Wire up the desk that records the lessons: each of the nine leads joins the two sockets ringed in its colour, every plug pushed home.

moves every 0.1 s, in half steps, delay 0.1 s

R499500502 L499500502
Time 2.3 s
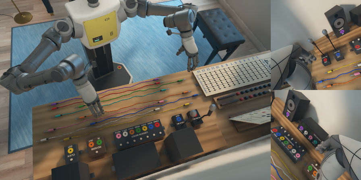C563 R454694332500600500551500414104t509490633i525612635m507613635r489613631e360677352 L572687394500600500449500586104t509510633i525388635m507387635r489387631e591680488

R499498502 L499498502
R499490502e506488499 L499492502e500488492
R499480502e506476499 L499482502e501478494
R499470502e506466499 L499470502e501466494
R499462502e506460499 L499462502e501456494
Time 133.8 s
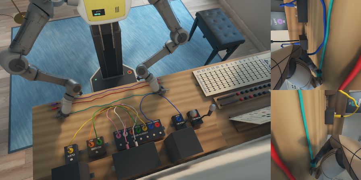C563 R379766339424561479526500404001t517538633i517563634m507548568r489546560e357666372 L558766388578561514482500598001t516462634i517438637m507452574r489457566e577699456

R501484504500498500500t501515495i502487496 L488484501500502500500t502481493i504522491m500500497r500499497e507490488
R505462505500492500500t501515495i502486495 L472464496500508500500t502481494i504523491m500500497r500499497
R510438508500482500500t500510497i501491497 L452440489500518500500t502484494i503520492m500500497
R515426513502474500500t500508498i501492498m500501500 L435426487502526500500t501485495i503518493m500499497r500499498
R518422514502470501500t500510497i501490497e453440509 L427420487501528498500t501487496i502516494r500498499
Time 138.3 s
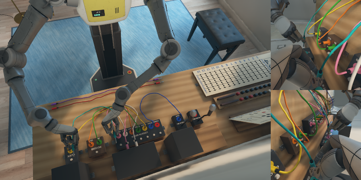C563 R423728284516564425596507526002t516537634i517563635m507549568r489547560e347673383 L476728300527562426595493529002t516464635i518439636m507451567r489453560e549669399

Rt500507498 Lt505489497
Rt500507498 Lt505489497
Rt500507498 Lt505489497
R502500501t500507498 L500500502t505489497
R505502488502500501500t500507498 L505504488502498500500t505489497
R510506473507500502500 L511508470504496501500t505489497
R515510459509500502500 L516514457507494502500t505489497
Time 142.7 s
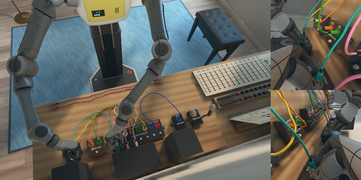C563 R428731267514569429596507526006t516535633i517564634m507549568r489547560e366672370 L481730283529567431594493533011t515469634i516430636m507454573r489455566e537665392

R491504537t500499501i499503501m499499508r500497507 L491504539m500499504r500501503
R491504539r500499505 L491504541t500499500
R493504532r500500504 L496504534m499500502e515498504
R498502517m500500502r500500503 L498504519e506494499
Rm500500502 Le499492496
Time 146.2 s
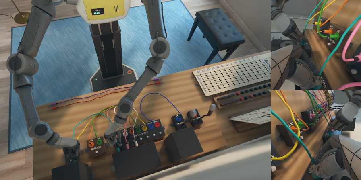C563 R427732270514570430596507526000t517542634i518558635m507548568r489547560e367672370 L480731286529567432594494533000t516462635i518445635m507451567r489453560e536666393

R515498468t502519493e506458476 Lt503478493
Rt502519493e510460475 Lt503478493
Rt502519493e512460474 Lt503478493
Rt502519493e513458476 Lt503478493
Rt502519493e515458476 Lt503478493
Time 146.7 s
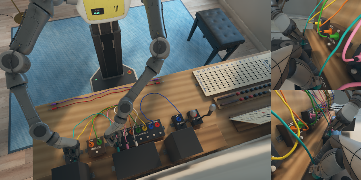C563 R427732270514570430596507526000t517542634i518558635m507548568r489547560e364663366 L480731286529567432594494533000t516462635i518445635m507451567r489453560e536666393

Rt502519493e519460475 Lt503478493
Rt502519493e521460474 Lt503478493
Rt502519493e522460474 Lt503478493
Rt502519493e525460475 Lt503478493
Rt502519493e525460477 Lt503478493
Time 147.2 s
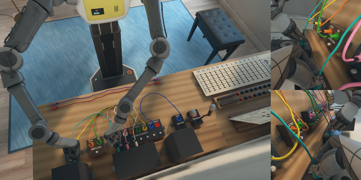C563 R427732270514570430596507526000t517542634i518558635m507548568r489547560e364653362 L480731286529567432594494533000t516462635i518445635m507451567r489453560e536666393

Rt502519493e529460476 Lt503478493
R512500472t502517494i502485494r500499500e522464482 L517504475t502479493i502515494m500500501r500500501
R507500488t501508497i501494497m500499503r500498504e501472494 L512504489t501489496i501505497m500501504r500501504
R502498501t499494499i499507499m500499505r500499505 L509504502t499502498i499491499m500500507r500501506
R501498506t498488500i498513500m500499507r500497508 L506504507t499508499i499485500m500501511r500503508
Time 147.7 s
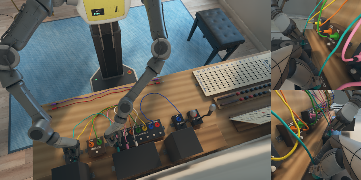C563 R427732270514570430596507526000t517541634i518559635m507548570r489545562e365645360 L480731286529567431594493533000t517461635i518443635m507452570r489454563e537666393

R502498510t498487500i498513501r500498507 L503502512t498510500i498485500r500502508
R499496515t498490500i498509501r500499505 L499496515i498488500m500501504r500501505
R495488522t500497500i500502500m500500502r500500503 L495488522t499503500i499497500m500500501
R493472532t500501500m500500502 L487474532t500500501
R490468552500504500500i500499500m500500502 L483468549500496500500t500499500i500502500
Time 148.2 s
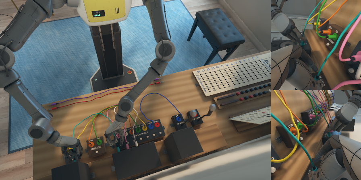C563 R427730272514569429596507526015t515528634i516572635m507547577r489543571e360644362 L480730288529566431594493533015t515471634i516427635m507453580r489456571e541666394

R482472577500516500500m500500502 L488470577500484500500i500502500e537492509
R474478597498526499500m499500502 L492478601498472499500e535510518
R465482601496530499500m499500502 L500482611498468499500
R458490599496532501500 L509492613498468499500
R459496594496532501500m500500501 L515498612498468499500
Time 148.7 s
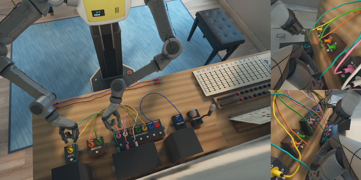C563 R419724294500569427599507507013t515530634i516572635m506547579r489543571e338652380 L478723311542566437586493550013t515470634i516428635m507453580r489456571e551668399

R461500594496532499500 L521502610498466499500e513536528
R461502592496532499500e459546586 L523504610498466499500e509536527
R458504590496534499500e466536580 L525504611500468498500e505538530
R458504589496534499500e473532576 L529504610500468498500e502542533
R461506584496532501500e479532573 L532504607499466496500e498544533
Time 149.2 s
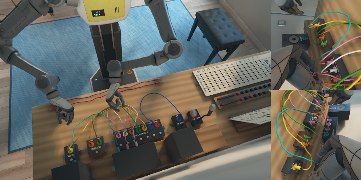C563 R407723318479566428597507478013t515530634i516572635m507547580r489543571e325666405 L484723341557565450569495572013t515470634i516429635m507453580r489456571e556679408

R460512572496532501500e487532565 L534506607497466497500e494546536
R460520555496532501500 L536504606498466499500e495546538
R460528540498532500500 L542506605500466498500e496544542
R460536530498534500500 L547508602499466496500e496542544
R458540531496534501500 L550512597499466496500e495562571
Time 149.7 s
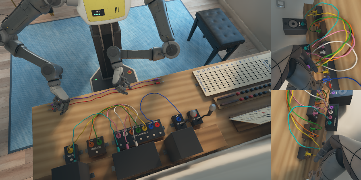C563 R395726333460565435587506451013t515530634i516572635m507547580r489543571e322675422 L494723369570564467546496589013t515470634i516429635m507453580r489456571e557691419

R458540537496534501500 L558520593499466496500e485598625
R456540546496534501500 L568530586499464496500e483598650
R458536547496534501500 L578538576497464497500e490572644
R461530542496532501500 L586542559497466497500e499548632
R466526539498532500500 L594546547497468497500e498536628
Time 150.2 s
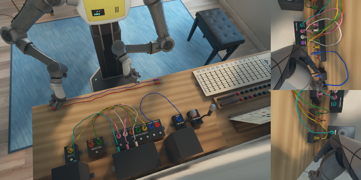C563 R382735343442563449568503427013t515530634i516572635m507547580r489543571e325686436 L512729391577563489517498599013t515470634i516429635m507453580r489456571e556710450

R470522538498532500500 L599548542497468497500e493528625
R471522534496532501500 L598550538497470497500e484522619
R472532527496532501500 L597556534497470497500e471518610
R471544517499532502500 L593564529497470497500e470512590
R476558504499530502500 L584572525500470498500e483504556
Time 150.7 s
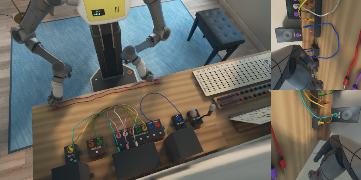C563 R373742352430562466545501410013t515530634i516572635m507547580r489543571e331694446 L537741401578562510488499599013t515470634i516429635m507453580r489456571e553718482

R483562496498526500500 L566570517500476498500
R490554494498516500500 L539560509498484499500
R496538499498508500500 L515542504498492499500
R499520502 L503522505
L501508504
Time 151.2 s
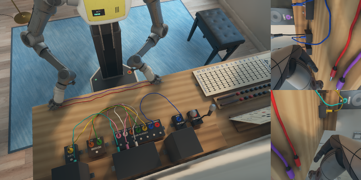C563 R369755352424561477529500404013t515530634i516572635m507547580r489543571e340703447 L549755405576561522472500596013t515470634i516429635m507453580r489456571e550718490

hold
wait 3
L500502500
R500502502
L500502500
hold
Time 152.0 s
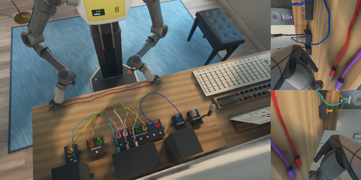C563 R369755352425561477529500404013t515530634i516572635m507547580r489543571e340703447 L549755404576561522472501596013t515470634i516429635m507453580r489456571e550718490

hold
R502518501500502500500 L500520502500500502500
R504538501498504500500t500501500i500498500 L500538502
R504546501498504500500t500506499i501494499m500500499r500500498 L502544501
R502542501t500499500i500499500m500501500r500501500 L502540500
R502534501t500504499i500495499r500500499 L500534502
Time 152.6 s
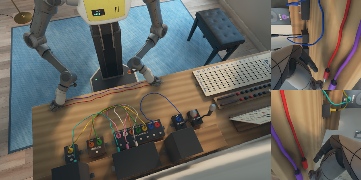C563 R370761352424561478527500404011t515531634i517570635m507547580r489543571e344705447 L549761404576561522472500596013t515470634i516429635m507453580r489456571e549719490

R500524502500500500500t500499501i500502501m500500501r500500501 L499524502
R500514502 L499514502
hold
Rt500499500
Rt501502500i500499500 Lt500499500i500501500
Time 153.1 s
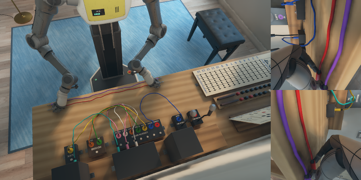C563 R370766352424561479527500404009t515532634i517568635m507547580r489543571e346707447 L549766404576561522472500596013t515470634i516428635m507453580r489456571e548719490

Rt501505500i500495500 Lt501496500i501504500
hold
Rt501506500i501495500 Lt501495500i501505500
Rt501506500i501493500 Lt501495500i501506500
Rt501507500i501493500 Lt501495500i501506500
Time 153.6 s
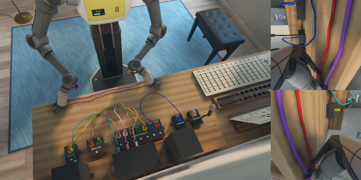C563 R370766352424561478527500404005t516535635i517566636m507547580r489544571e346707447 L549766404576561522472500596009t516467634i516430636m507453580r489456571e548719490

Rt501508499i501492499 Lt501495500i501507500
Rt501507498i501493498 Lt501494499i501508499
Rt501512496i502488496m500500497r500500497 Lt501494500i501509499
Rt502517493i503483493 Lt501494499i501509499
Rt502517494m500500496r500500497 Li501507498
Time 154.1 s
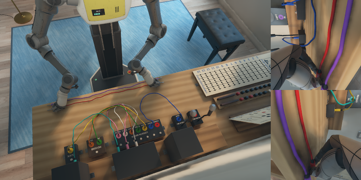C563 R370766352424561478527500404002t516537635i517563637m507547580r489544571e346707447 L549766404576561522472500596003t516463635i517436637m507453580r489456571e548719490

Rt502518494i503482493m500500497r500500497 Lt501489496i502511496m500500498r500500498
Rt501517495m500500497r500500497 Lt502484494i503516493m500500496r500500497
Rt501517495m500500497r500500497 Lt502484494r500500497
Rt501517495m500500497r500501497 Lt502484495i503517494m500500497r500500497
Rt501517495m500500497r500501497 Lt502484495m500500497r500500497
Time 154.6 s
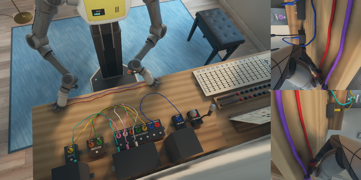C563 R370766352424561478527500404000t516538635i517563636m507547574r489544565e346707447 L549766404576561522472500596001t516462634i517437636m507453576r489456568e548719490

Rt501517495m500500497r500501497 Lt502484495m500500497r500500497
Rt501517495m500500497 Lt502484495m500500497r500499497
Rt501517495m500500497r500501498 Lt502484495m500500497r500499497
R501502504t502519493i504479492m500501497 L501502504t502482494i503519493m500500497r500499497
R514486509501500498500t502521493i504478492r500502499e493496498 L505486505500500502500t502480493i504520492m500500497r500499497e515496503
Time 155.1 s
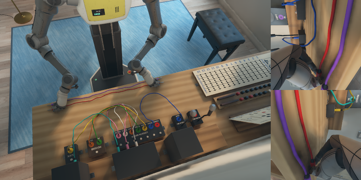C563 R370766352424561479527500404000t516538635i517563636m507547569r489545561e346707447 L549766404576561522472500596001t516462634i517437636m507452572r489455563e548719490

R534466512503498495500t502521492 L512466505499500506500t502480493i504521492m500500497e522492507
R558444519505496488500t502518494i502480493 L518446506495498514500t501485496i502515495m500499497r500499498e527488518
R576434525510496481500t501512496i501486495 L523436509490496519500t501487496i500513495r500499499e529484526
R587432526512496481500t501511496 L527432508489498523500t502485495i501515494
R593438520512494481500t501513496i502484495 L530436503491498523500t502483494i503517494
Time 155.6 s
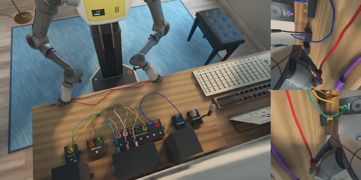C563 R384754356431570480530502405001t516538635i517562637m507548568r489547560e346707447 L552754405568570520471501596001t516462635i517437636m507451567r489454560e553717494

R598452505509494479500t502517495i502483494 L532452488491496523500t502481493i503519493
R602464489509494479500t502519494i503482493e557530453 L536464471491496523500t503480493i504521492
R606472480512496481500t502517495i503484494e566530443 L540474460491496521500t502480493
R606474480512496481500t502515495i503486495e574528441 L541476457489498521500t502480493
R606470487510494481500t502512496i502488496 L544476462489498521500t502480493
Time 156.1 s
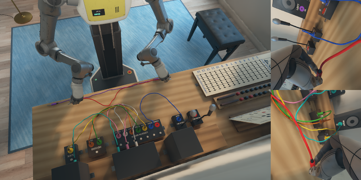C563 R411743355446583484535505407001t516538635i517562636m507548568r489547560e359714439 L561744399551585515468502595001t517461635i519437636m507451567r489454560e560714495

R605466493510494481500t501512496 L546474470491498521500t502480493
R605462499509494479500t501511497 L545468475491498521500
R603460502509496479500 L546464477491498521500
R602456504510496481500e584508455 L547460480491498521500e539476492
R601452508510494481500 L546458485491498521500
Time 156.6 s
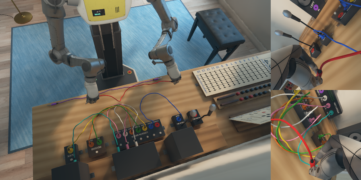C563 R440734353462592490541507409002t516537635i518562636m507548568r489547560e380720428 L572736390533594509465503594001t517461635i520437636m507451567r489454560e567710493

R596450514509494479500e580500458 L545454489491496521500
R595448518509494479500e562488444 L540450494489496521500
R592448525511494477500e541476424 L534448498489496523500
R591450529513494476500t502513496e534470422 L532450503490498525500
R591456529512494474500t503515495i502486495e537472433 L525452508488498528500
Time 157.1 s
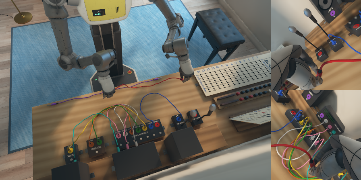C563 R466721358480598497547507412002t516537635i518562636m507548568r489547560e397718415 L583723388513599501462504592001t517461635i520437636m507451567r489454560e575704493

R595462528514492474500t502517495i502484494e536470436 L517456512486496528500
R599478511514492474500t503519494i503482493e527462425 L514468507488496528500
R601492486512494474500t503520493i503480492e528458427 L516480496490496527500
R601500465513494476500t503522492i503478491e529454431 L524490473490496525500
R601502459513494476500t503522492e538458443 L536498454489496523500t505480493
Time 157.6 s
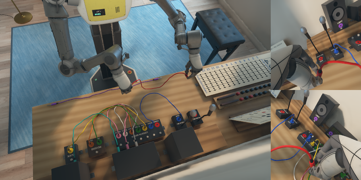C563 R494714361500600508554506416001t516538635i517562636m507548568r489547560e405710397 L587714388487599491458503591001t517461635i520437636m507451567r489453560e579701497

R600502453510496475500t503522492e536456444 L542502443489498523500t505480493
R596502448510496475500t503522492e531450441 L543502440489498523500t505480493
R593502440510494475500e530442439 L544502434491496523500t506480493
R587502436510494475500e531438441 L544502428491496523500t506480493
R581504425508496475500e535442450 L542504420489496521500t506480493
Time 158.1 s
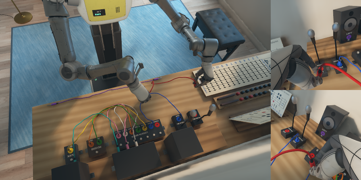C563 R521714348518597519560505420001t516538635i517562636m507548568r489547560e414697382 L598714371466592482456501590001t517461635i520437636m507451567r489453560e582699485

R570508415508496475500e536440452 L541508414489496521500t506480493
R552524407511496477500e532450463 L538524411489496521500t506480493
R532544404511496477500e532464478 L534544411491496521500t507480493
R517566418509498477500e532482496 L524568428491496521500t507480493
R506578439505498478500 L514580449492496516500t507480493
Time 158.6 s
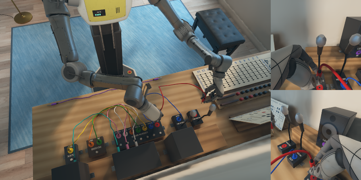C563 R537720326534589530565501424001t516538635i517562636m507548568r489547560e424684372 L608721347448581473454499589001t517461635i520437636m507451567r489453560e583696464

R499570469503500487500 L506572476494496510500t507480493
R495552489 L501552496t507480493
R494528499 L497528503t508480493
L497510503t508480493
Rt503516495i503484494 Lt508480493
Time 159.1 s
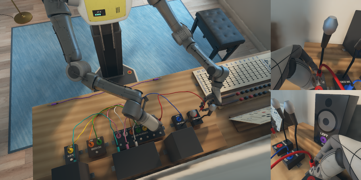C563 R539733321540586533565499424001t516538635i517562636m507548568r489547560e429684374 L609734342443576470452499588001t517461635i520437636m507451567r489453560e579697455

Rt502511497i502489497 Lt508480493
Lt508480493
Ri501488496 Lt509480493
R496500501 L497500503t509480493
L495498503t509480493
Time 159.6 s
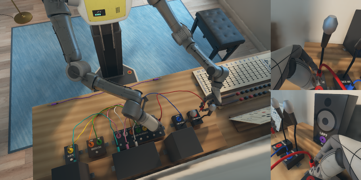C563 R538733320540586532565498424002t516537635i517562637m507548568r489547560e428684374 L609734342443577470452499588001t517461634i520437636m507451567r489453560e579697455

R494500501 Lt509480493
Lt509480493
Lt510480493
Lt510480493
R499500502 Lt510480493
R503514503501500498500 L494512499504502499500t510480493
R506532507505500497500 L488530495508502498500t510480493
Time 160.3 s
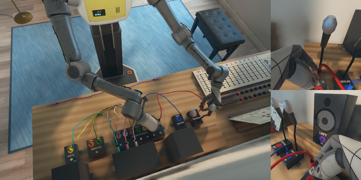C563 R538733320540586532565498424002t516537635i517562636m507548568r489547560e428685374 L609734342443577470452499588001t517461634i520437636m507451567r489453560e579697455

R509546510507500496500 L486542491511502495500t510480493
R511550510507500496500t503514496i502487496 L486546491513500495500t510480493
R506542507506500499500t503516495i503485495 L489540497509500496500t510480493
R501528506t503518494i503483494 L494528499t510480493
R497520503t503517495 L496518501t510480493
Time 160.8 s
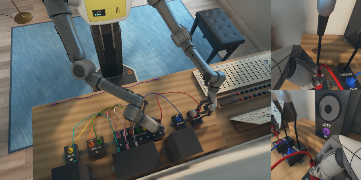C563 R541744322542583537565501424002t516537635i517562637m507548568r489547560e435685377 L606744341445580477453493588001t517461634i520437636m507451567r489453560e577697451

R497518503t502512497i501488496 L496516501t510480493
R499512502 Lt510480493
Rt501512496 L499504502t510480493
R496502501t501512496 Lt510480493
Lt510480493
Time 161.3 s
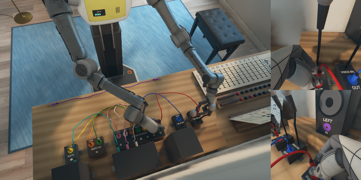C563 R541747322542583537565501424002t516537635i517562637m507548568r489547560e437685378 L606747341445581477453493588001t517461634i520437636m507451567r489453560e576697450

Lt510480493
L498500500t510480493
R491510498508500490500 L498506500t510480493
R488518495516500480500 L496514501t510480493i501520492
R490520494514500482500t501514496i502486495 L496516501t510481493
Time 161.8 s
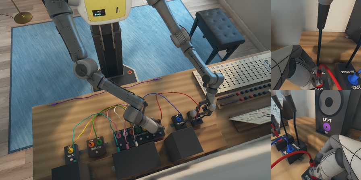C563 R540748322544581539565501424002t516537635i517562636m507548568r489547560e437684377 L606748341445581477453493588001t517461634i520437636m507451567r489453560e576697450

R494520499t502516496i503485495 L498516500t509481493
R496520501t502518495i503484494 L500518500t509481493i502519493
R496518501t502520494i503482494 L498518500t509481493
Rt503521493i503480493 Lt509481493
R497508503t502522492i503480492 L499504502t507485495i502515495
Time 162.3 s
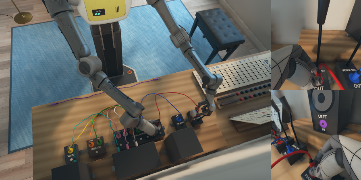C563 R540750321550575543565501424002t516537635i518561636m507548568r489547560e444680378 L606751341445581477453493588001t517461634i517437636m507451567r489453560e575697448

Rt502517494i502485494m500500502r500499502 Lt503494498i501506498
Rt500506497i500497497m500500505r500499505 Lt500501500i500500499
R495508503t500498499i500506499m500499510r500496508 Li500499500
Rt499497499i499508499m500499506r500499506
Rt499497500i499507500m500500503r500499505 Lt500501500i500499500
